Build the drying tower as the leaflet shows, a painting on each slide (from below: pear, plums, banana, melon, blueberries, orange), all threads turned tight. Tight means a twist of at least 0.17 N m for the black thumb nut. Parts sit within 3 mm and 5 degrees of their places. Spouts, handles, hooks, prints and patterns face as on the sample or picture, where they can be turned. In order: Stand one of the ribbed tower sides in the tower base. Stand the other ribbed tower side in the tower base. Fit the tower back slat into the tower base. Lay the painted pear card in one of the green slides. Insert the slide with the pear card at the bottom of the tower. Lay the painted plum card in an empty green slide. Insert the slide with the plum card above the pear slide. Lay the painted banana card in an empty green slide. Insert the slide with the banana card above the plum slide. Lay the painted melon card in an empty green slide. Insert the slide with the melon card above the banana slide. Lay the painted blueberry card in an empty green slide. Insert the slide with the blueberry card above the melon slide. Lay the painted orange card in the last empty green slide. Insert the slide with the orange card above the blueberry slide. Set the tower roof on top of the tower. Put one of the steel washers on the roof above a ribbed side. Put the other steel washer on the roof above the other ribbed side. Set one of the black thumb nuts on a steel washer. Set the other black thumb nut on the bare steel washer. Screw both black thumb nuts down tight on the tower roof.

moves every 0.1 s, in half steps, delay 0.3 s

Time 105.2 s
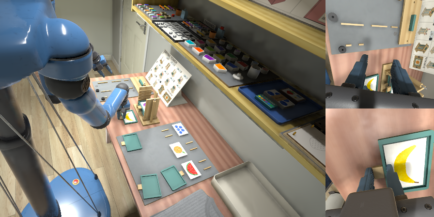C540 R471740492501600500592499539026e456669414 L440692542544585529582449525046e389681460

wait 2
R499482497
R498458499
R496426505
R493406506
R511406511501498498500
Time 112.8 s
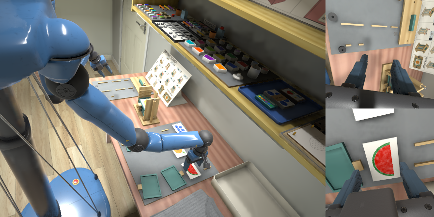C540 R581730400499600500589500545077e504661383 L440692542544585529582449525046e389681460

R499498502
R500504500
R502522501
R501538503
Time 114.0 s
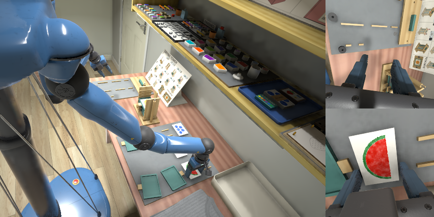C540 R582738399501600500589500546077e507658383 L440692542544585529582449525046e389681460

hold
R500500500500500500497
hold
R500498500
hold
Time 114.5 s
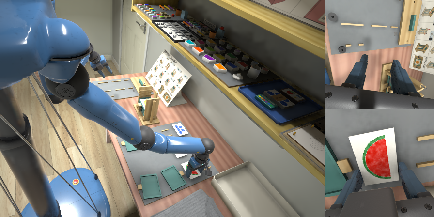C540 R582738399501600500589499546070e507658383 L440692542544585529582449525046e389681460

hold
R500482500
R494466498500502500500
R466468483497506501500
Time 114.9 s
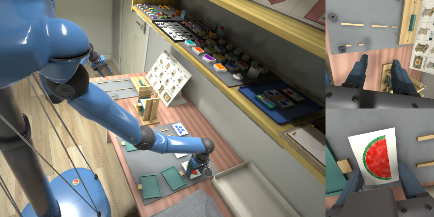C540 R583738399501600500589499546070e507658383 L440692542544585529582449525046e389681460

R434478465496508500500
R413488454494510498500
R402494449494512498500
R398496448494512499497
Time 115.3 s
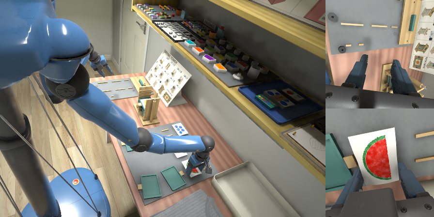C540 R578732397501600499590500543070e497666380 L440692542544585529582449525046e389681460

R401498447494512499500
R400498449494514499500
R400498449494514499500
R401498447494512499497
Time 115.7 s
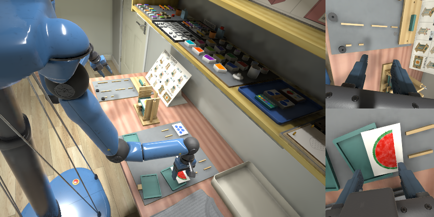C540 R554730385503600494594500534067e474677375 L440692542544585529582449525046e389681460

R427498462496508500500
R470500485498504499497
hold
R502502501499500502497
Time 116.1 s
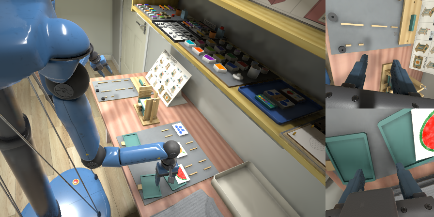C540 R535730375503599490597500526064e454681371 L440692542544585529582449525046e389681460

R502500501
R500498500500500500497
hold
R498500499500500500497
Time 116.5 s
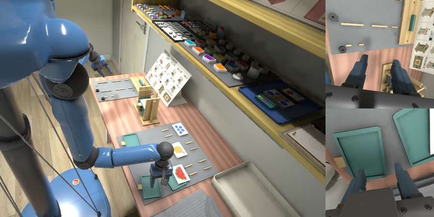C540 R534730374503599490597500525058e453681371 L440692542544585529582449525046e389681460

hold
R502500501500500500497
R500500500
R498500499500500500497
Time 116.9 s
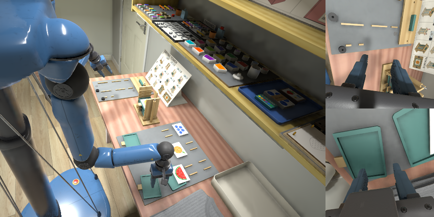C540 R533730374503599490597500525052e453681371 L440692542544585529582449525046e389681460

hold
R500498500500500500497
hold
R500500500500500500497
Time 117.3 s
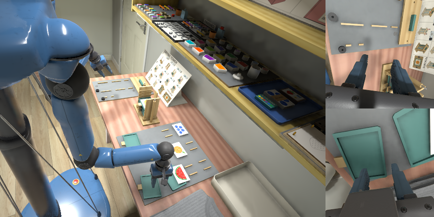C540 R533730374503599490597500525046e453681371 L440692542544585529582449525046e389681460

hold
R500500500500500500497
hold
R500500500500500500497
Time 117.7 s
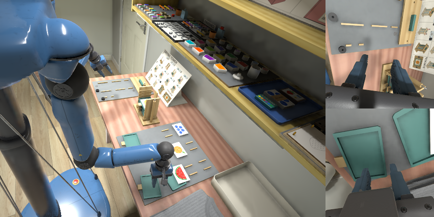C540 R533730374503599490597500525040e453681371 L440692542544585529582449525046e389681460

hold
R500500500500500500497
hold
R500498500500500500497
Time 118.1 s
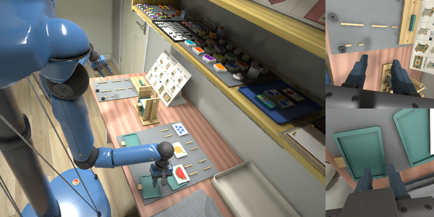C540 R533730374503599490597500525034e453681371 L440692542544585529582449525046e389681460

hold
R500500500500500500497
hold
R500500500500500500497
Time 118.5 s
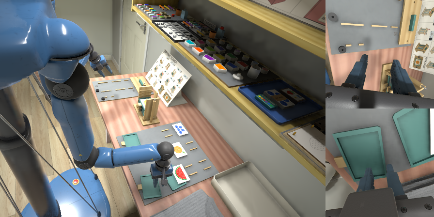C540 R533730374503599490597500525028e453681371 L440692542544585529582449525046e389681460

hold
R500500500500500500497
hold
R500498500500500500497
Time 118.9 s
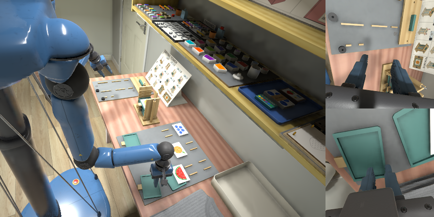C540 R533730374503599490597500525022e453681371 L440692542544585529582449525046e389681460

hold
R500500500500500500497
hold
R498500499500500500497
